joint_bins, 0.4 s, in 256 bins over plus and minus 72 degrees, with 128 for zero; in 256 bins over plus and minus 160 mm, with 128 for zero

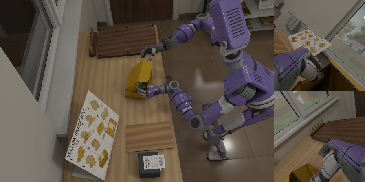R joints 66 70 -47 120 20 -53 143, 584 -272 128, 64 56 -53, 56 -81 -18, 70, tips 15 4 124, 21 89 125, 4 89 125, -13 90 122. L joints 70 16 -69 95 -47 -75 162, 627 -17 120, 87 -48 -14, -50 -85 -17, 0, tips 15 -40 124, 20 -55 125, 3 -54 125, -12 -53 121. Torso joints 345. Base. Camera 537 999 1429, 6 -60 -80, -100 -1 -7

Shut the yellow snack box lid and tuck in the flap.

160 110 121 83 204 122 55 186 128 128 128 128 128 128 128 128 128 128 128 128 128 128 128 128 128 128 128 0 128 128 128 128 128 128 128 128 128 128 128 128 128 128 128 128
